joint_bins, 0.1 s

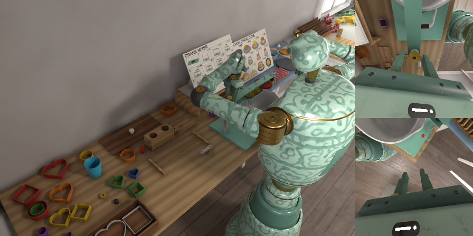R joints 109 103 -84 135 -126 133 -60, 256 -419 1118, -1 2 -100, 70 -71 -2, 31. L joints 94 12 -80 100 -133 124 -60, 406 -2 1088, 0 0 -100, -97 26 0, 45. Torso joints 372. Base. Camera -262 1009 1943, 56 -52 -65, -68 -73 0

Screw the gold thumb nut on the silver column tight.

128 128 128 128 128 128 128 71 128 128 128 128 128 128 128 105 128 128 128 128
